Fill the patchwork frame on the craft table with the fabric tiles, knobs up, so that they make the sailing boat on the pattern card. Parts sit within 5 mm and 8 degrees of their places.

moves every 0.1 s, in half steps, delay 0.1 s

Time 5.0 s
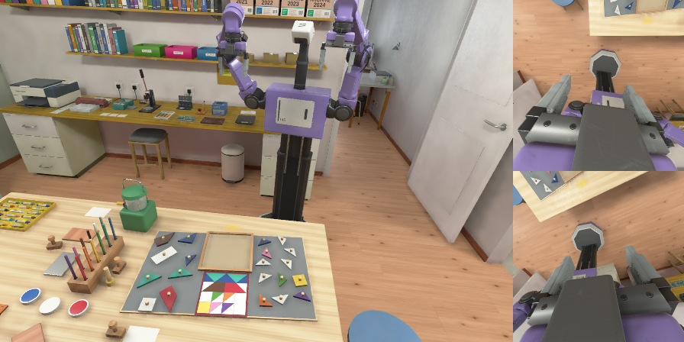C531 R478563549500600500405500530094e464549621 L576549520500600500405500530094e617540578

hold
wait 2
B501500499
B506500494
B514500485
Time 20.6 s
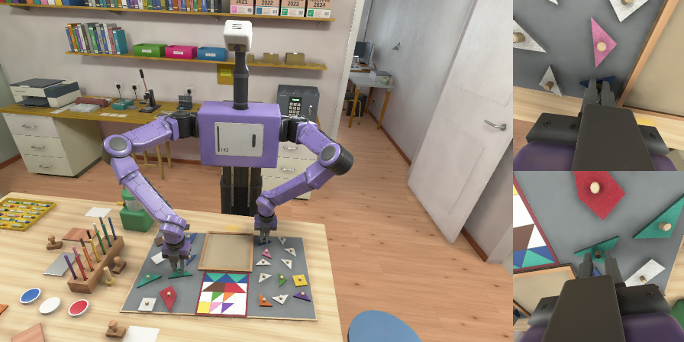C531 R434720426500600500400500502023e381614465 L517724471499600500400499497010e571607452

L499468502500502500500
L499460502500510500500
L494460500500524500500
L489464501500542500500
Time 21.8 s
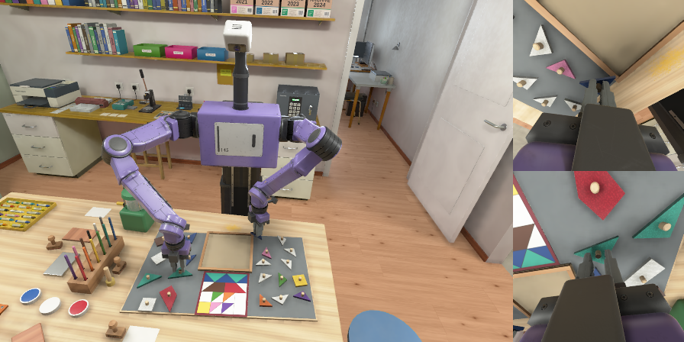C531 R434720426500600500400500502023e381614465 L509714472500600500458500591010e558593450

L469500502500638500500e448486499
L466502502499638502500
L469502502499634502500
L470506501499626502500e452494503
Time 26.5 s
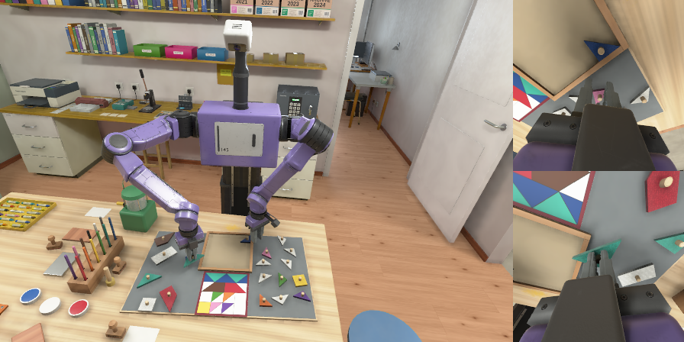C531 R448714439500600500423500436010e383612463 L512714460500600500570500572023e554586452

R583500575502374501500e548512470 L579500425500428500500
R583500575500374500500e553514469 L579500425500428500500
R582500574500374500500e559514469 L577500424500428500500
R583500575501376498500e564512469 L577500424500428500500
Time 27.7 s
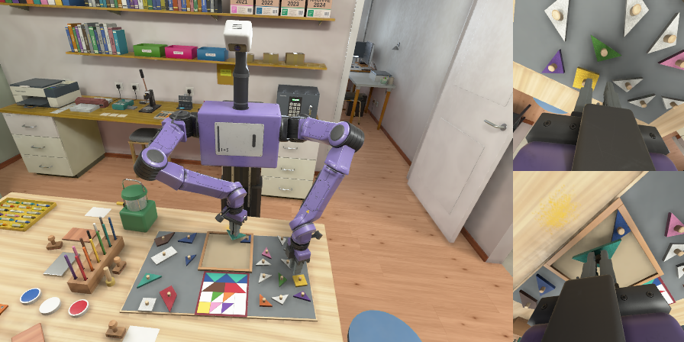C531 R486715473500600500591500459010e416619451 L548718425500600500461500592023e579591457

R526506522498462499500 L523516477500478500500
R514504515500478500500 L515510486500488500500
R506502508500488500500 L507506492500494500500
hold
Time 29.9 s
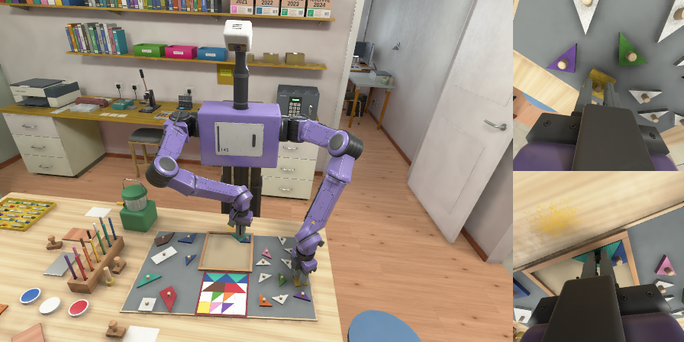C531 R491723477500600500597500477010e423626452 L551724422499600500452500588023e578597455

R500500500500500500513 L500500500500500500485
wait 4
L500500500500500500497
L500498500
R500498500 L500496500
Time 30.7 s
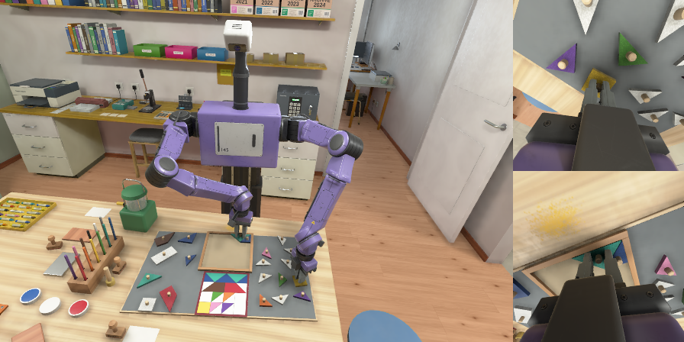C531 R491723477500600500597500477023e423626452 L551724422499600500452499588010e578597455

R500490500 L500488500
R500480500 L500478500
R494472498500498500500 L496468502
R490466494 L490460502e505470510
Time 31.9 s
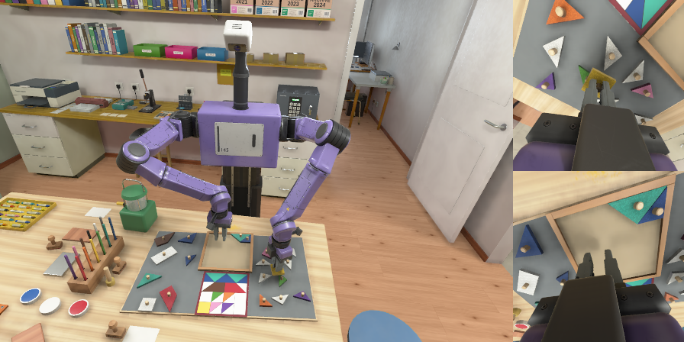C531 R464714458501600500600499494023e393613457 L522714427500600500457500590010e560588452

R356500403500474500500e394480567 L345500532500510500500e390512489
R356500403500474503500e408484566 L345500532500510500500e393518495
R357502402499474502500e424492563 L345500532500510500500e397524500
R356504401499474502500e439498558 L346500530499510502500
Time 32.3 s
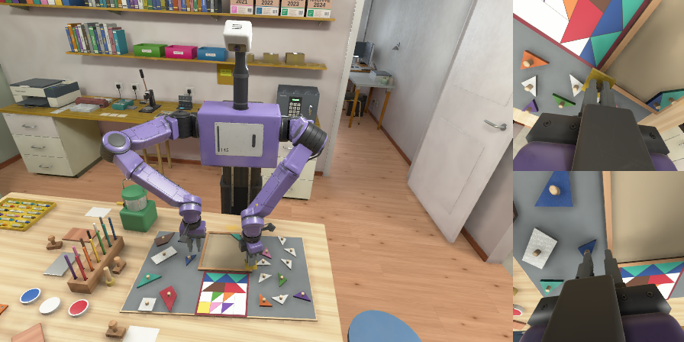C531 R440714442500600500600500508023e377610469 L496714432500600500463500593010e542591451

R360510405500474500500e454502547 L352502530500510503500
R369514413500476500500 L362506528499508502500
R386520424499478502500 L377508525500508500500e434552509
R405522436499482502500 L397508521500506500500e459558504
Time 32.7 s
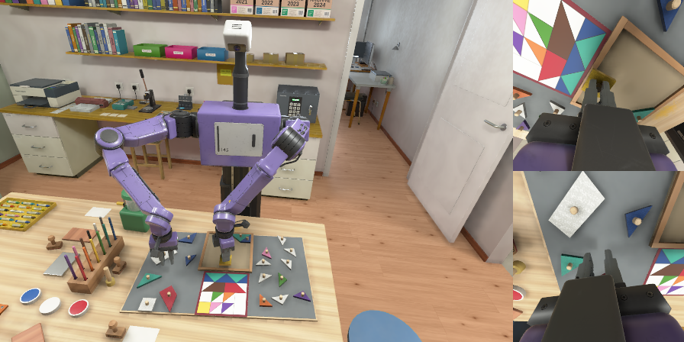C531 R418716427501600500598499522023e370611475 L473715437500600500467500595010e526597452

R426520448499486502500 L420506515e480562499
R448516462499490502500 L445506511500504503500e487546499
R466512478 L465506507e489532501
R481508489 L480504504e501522498
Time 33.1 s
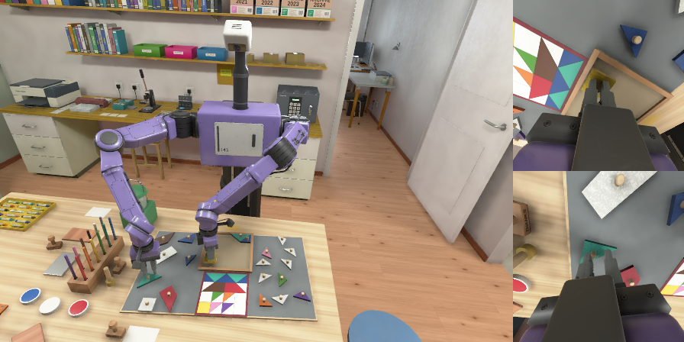C531 R407719420500600500596500529023e370613476 L461716439500600500470500595010e523606452

R490504494500498500500 Le505518497
L497500500
hold
hold
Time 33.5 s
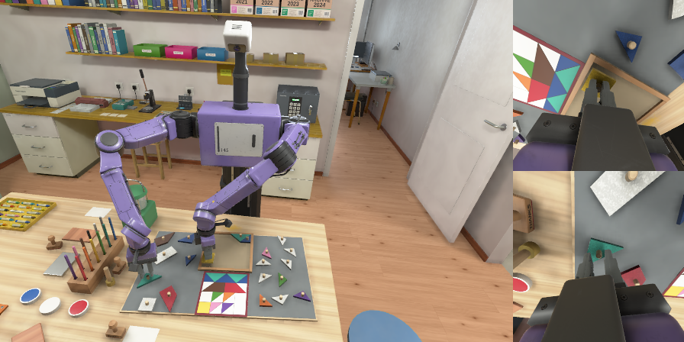C531 R406720419500600500596500529023e370614476 L460716440500600500470500595010e524608452

hold
R500504500 L499506502
R503510500 L499514502
R503516500 L502522501
R502520501 L502526501
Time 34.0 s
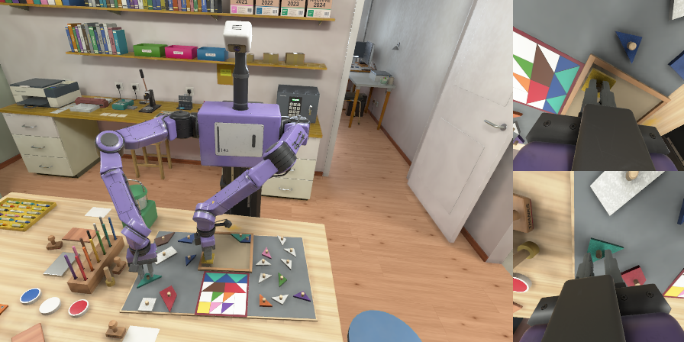C531 R406721419500600500596500529023e370615475 L460718440500600500470500596010e524609452

R500518500 L500524500
R500514500 L500520500e503524500
R500510500 L498516499498500499500e508526499
L500512497e510528498
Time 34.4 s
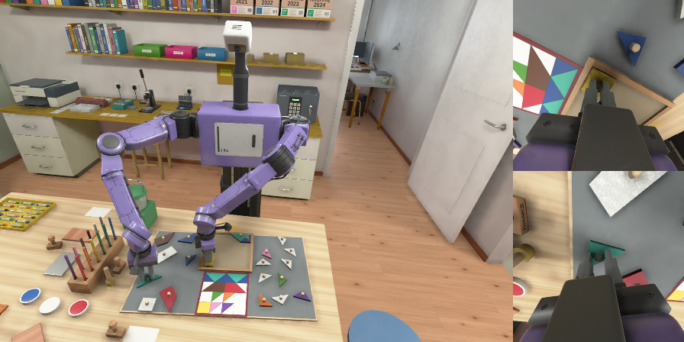C531 R406724419500600500596500529023e372616474 L460721440500600500470500596010e524613452

L500510497e503520500
L498506499
L498504499
R500500500
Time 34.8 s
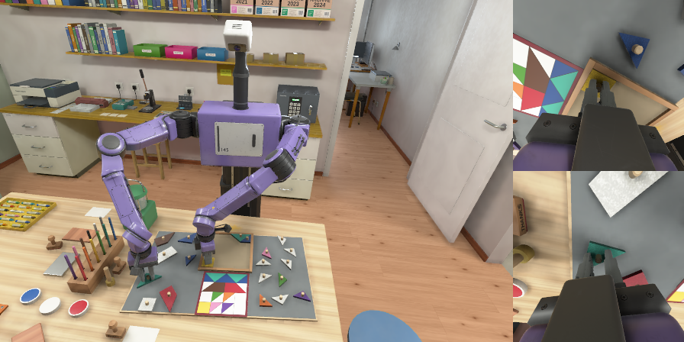C531 R406724419500600500596500529023e372616474 L460723439500600500470500596010e524615452

hold
hold
R500500500500500500485 L500502500500500500513
hold
L500500500
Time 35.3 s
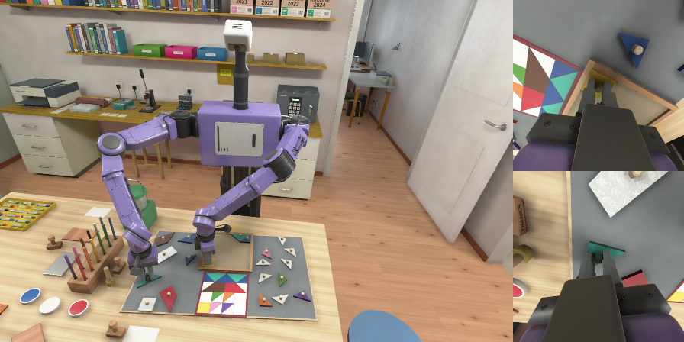C531 R406724419500600500596500529010e372616474 L460723439500600500470500596023e524616452

hold
R500500500500500500497
hold
R500498500
R500496500 L500496500
R500488500 L500490500
R500478500 L500480500
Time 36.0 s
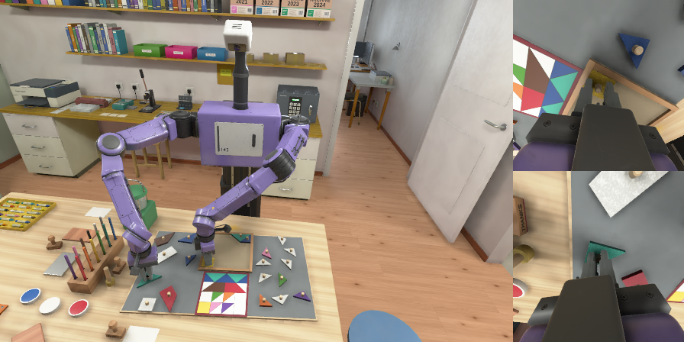C531 R406724419500600500596500529010e371615474 L459723439500600500470500596023e524615452

R503468503500504500500 L502472501
R506460505500510500500e486484517 L504464501500498500500
R514458512500522500500 L511464502500492500500
R523462523500540500500 L523468501500484500500
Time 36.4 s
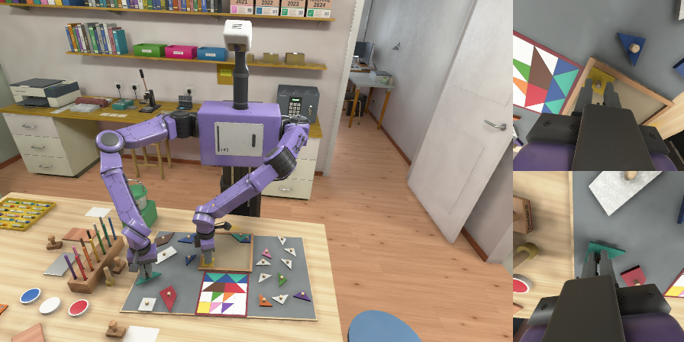C531 R406720419500600500596500528010e370613475 L460719439500600500470500595023e525612452

R536472534500562500500 L533478502500476500500e528470492
R548482545500584500500 L546484503500468500500
R559488554500602500500 L554490502502462501500
R565494562502616501500 L562494501502456501500
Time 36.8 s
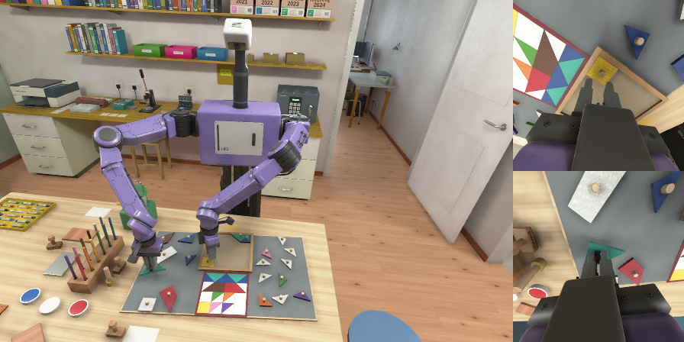C531 R412714425500600499600500490010e368610477 L465714440500600499457501590023e530605450

R571498567503626500500e509488489 L565498501502454501500
R573500569501630498500e511496488 L565500504501452498500
R573500569500632500500e513498485 L568500504501452498500
R571498570500632500500e517494480 L568498504501452498500
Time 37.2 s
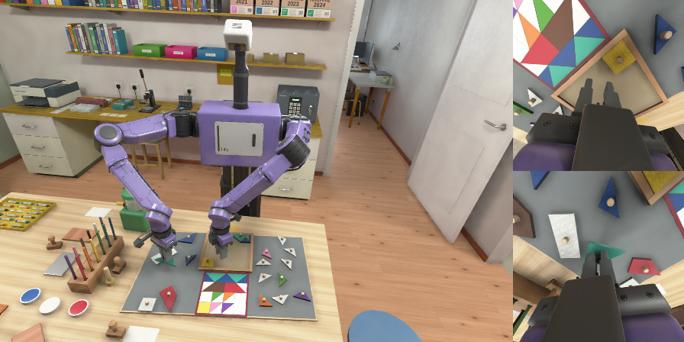C531 R424714436500600500569500428010e370608475 L476714440500600500434500576023e536599450

R571500570500630500500e522494474 L567500503500452500500
R574500570501630498500e528500471 L567500503500452500500
R574500570501630498500e533506468 L567500503500452500500
R574500570501632498500e533510468 L567500503500452500500
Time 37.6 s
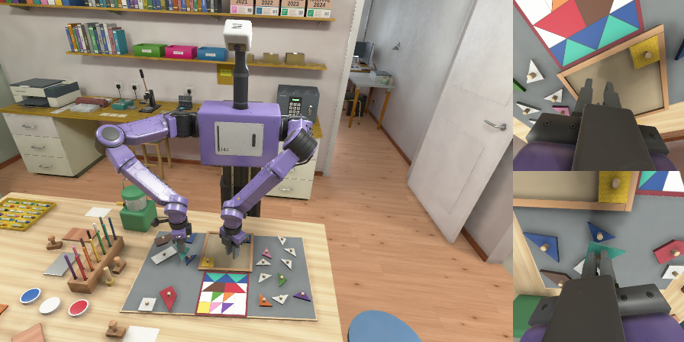C531 R435714446500600499511499401010e373607472 L486714440500600500418500557023e539595450

R571500570500632500500e536514465 L567500505500452500500
R571500570500632500500e542516465 L568500504501452498500
R573500569500632500500e544522464 L568500504501452498500
R574500570501632498500e550526464 L567504503501452498500
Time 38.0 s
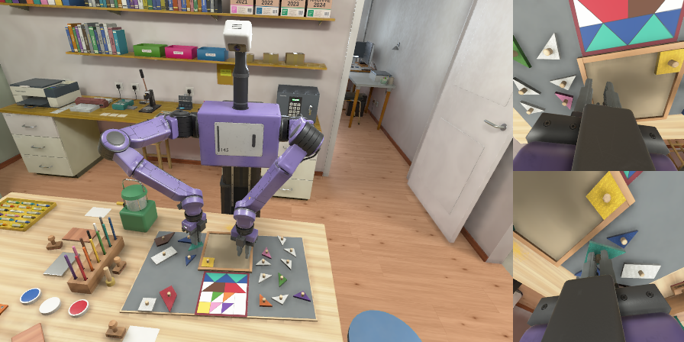C531 R448714459500600500433499426010e382610465 L499714441500600500404500529023e545589451

R571502567501626498500e552536468 L564510503500454500500
R567506564501618498500e550534470 L561516503500456500500
R556508554500604500500e549534474 L553520504500462500500
R547508546500588500500e543536482 L546522503500468500500
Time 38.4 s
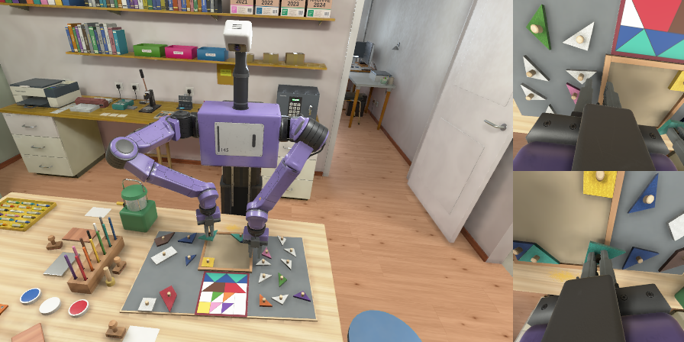C531 R460714470500600500401500488010e390616459 L509715441500600500400500503023e547586452

R538508536500570500500e533530486 L536522502500476500500
R527506526498550499500 L526518501500482500500
R517504517500532497500 L514514502500488500500
R509502511500518497500 L508508499
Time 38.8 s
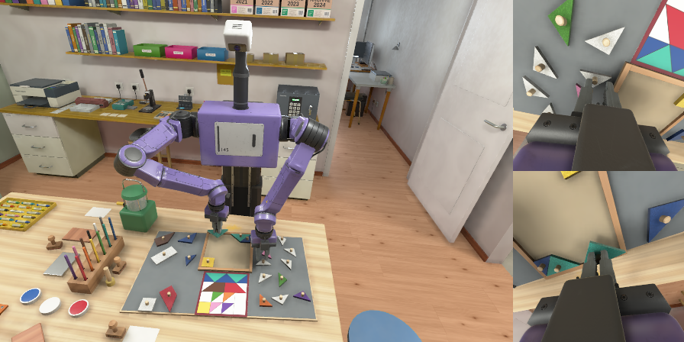C531 R466716476500600500403500524010e395620457 L515719441500600500401500489023e547587451

R505502504501510498500 L503504500500496500500
hold
hold
hold
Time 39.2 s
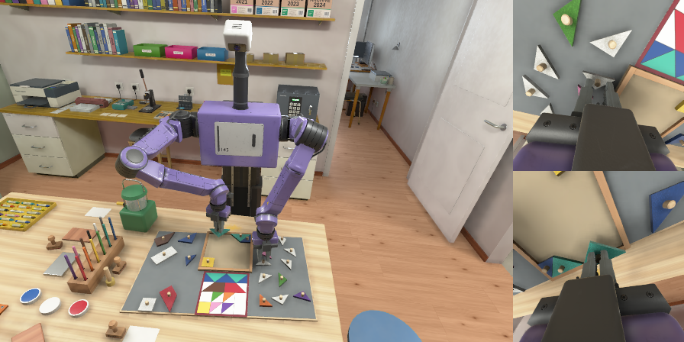C531 R467716477500600500405500532010e396621457 L516720441500600500401500486023e547587451

R500506500 L502506501
R499514502 L503510503
R499522502 L503516503
R500524500 L502518501
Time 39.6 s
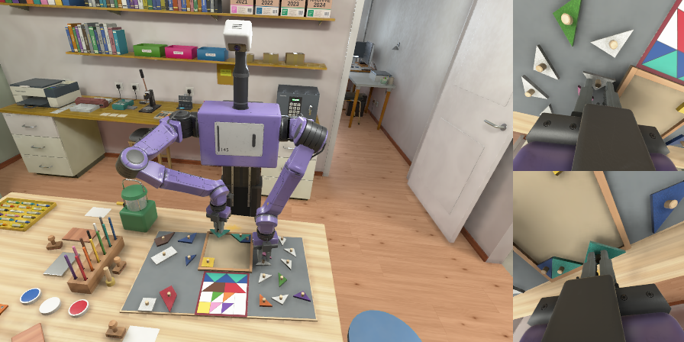C531 R467717477500600500405500532010e396621457 L516721442500600500401500486023e547588451

R500524500 L500518500
R502520501 L500516500
R500516500 L500510500
R500512503 L500506500
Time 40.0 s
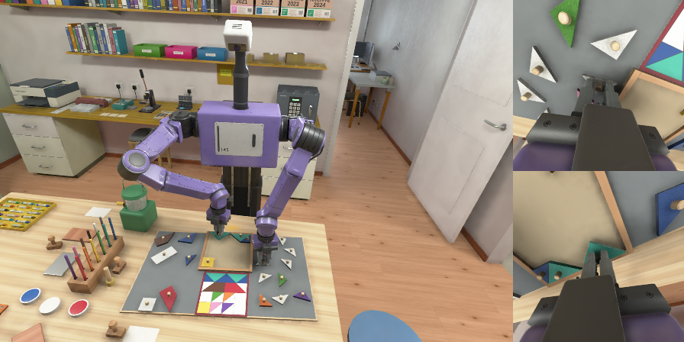C531 R467721477500600500405500532010e397624457 L516724442500600500401500486023e545590450

R499508504
R499506504
R499504502
hold
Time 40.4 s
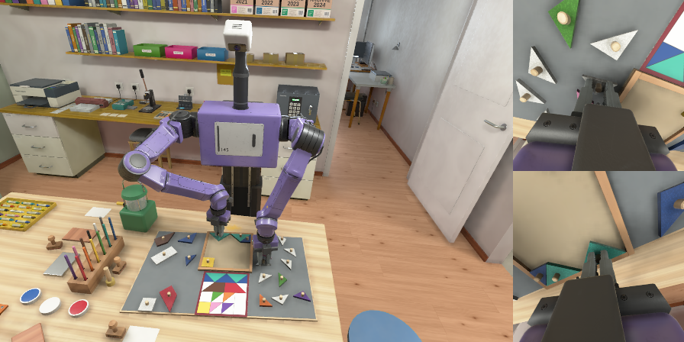C531 R467723477500600500405500532010e397625457 L516724442500600500401500486023e545591450

hold
hold
R500500500499500502513 L500500500500500500485
hold
hold
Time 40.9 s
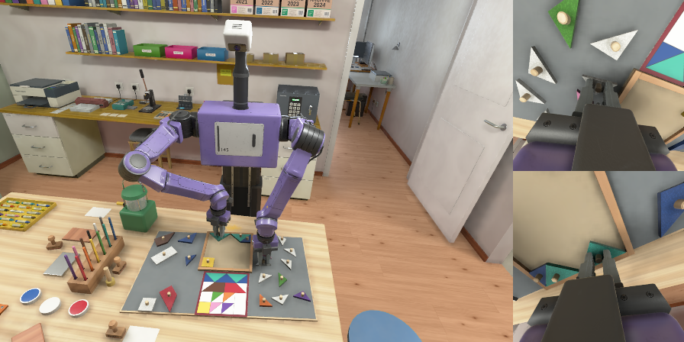C531 R467723477500600500405500532023e397625457 L516724442500600500401500486010e545591450

hold
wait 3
R500496500 L500496500
R500490500 L500490500
R500482500 L500478500
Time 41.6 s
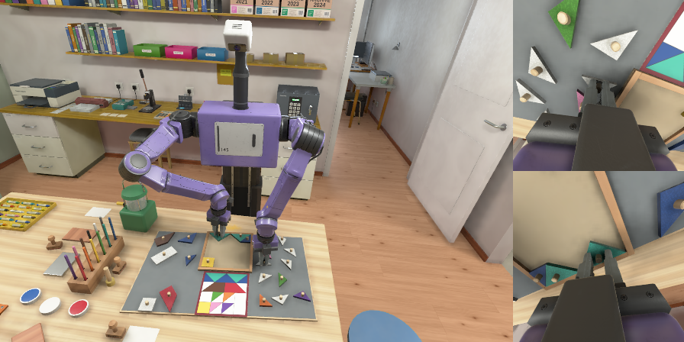C531 R467722477500600500405500532023e397624457 L516724442500600500401500486010e545590450

R497472497 L497468503500504500500e518476507
R492466491500498500500 L493458508500508500500e518468510
R481464476500494500500 L488458516500518500500e512468511
R469468460500490500500e456468517 L478462528500530500500e499470510
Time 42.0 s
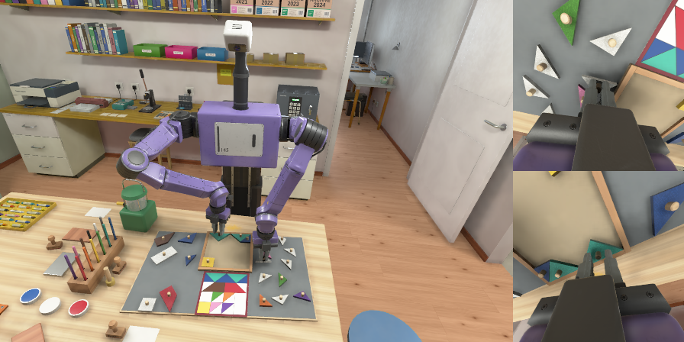C531 R466717476500600500405500531023e395620457 L515718443500600500401500490010e547586452

R449478437500484500500 L465474544500546500500e482478508
R430488415500478500500 L453484557500562500500e468488506
R417500401500472500500 L444492568501574498500e455496506
R412510394500472500500 L443500572501578498500e448502505
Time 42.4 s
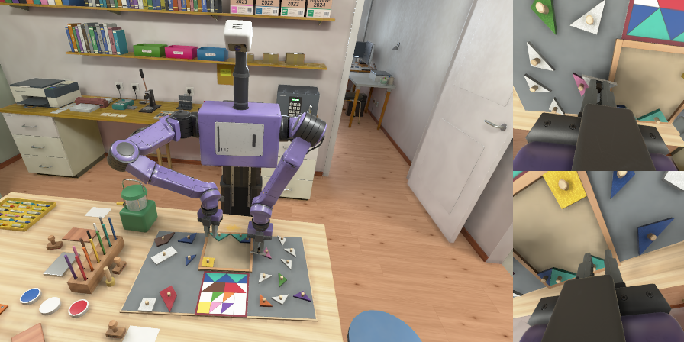C531 R456715463500600500402500520023e384615463 L509714451500600500402500521010e543583453

R418518402500472500500 L446506567500574500500e446510504
R429522414500476500500 L453508560500564500500e453512502
R444522433500480500500 L465508546500550500500
R460518452500486500500 L474506533500536500500
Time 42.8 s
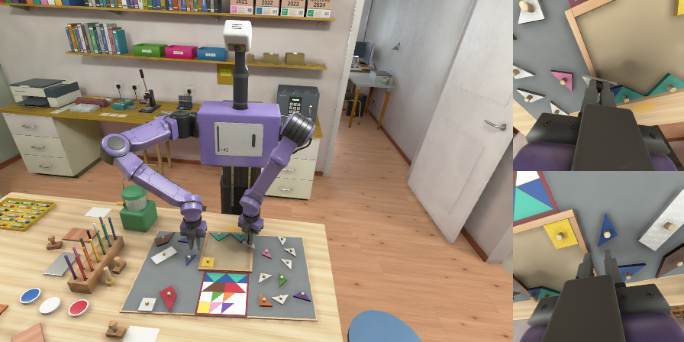C531 R443718448501600500400500506023e378614468 L500715461500600500418500557010e535584454

R474514469 L483506522502522501500
R486508483499494502500 L491504513502512501500
R494504492 L496502507
R498502496 L499500502500504500500
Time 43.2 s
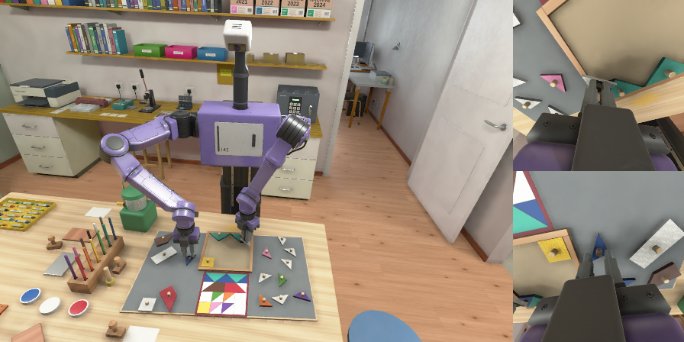C531 R440720444500600500400500502023e377614468 L498716464500600500424500565010e533585454

hold
hold
L500500500
hold
hold
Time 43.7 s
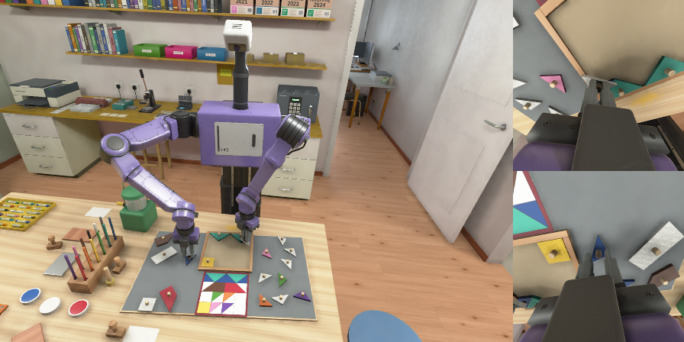C531 R439720444500600500400500502023e377614468 L498716464500600500425500566010e532585454

R502504501 L502508501
R500510500 L502516501
R499516502 L500522500
R500520500 L500524500
R500518500 L500522500
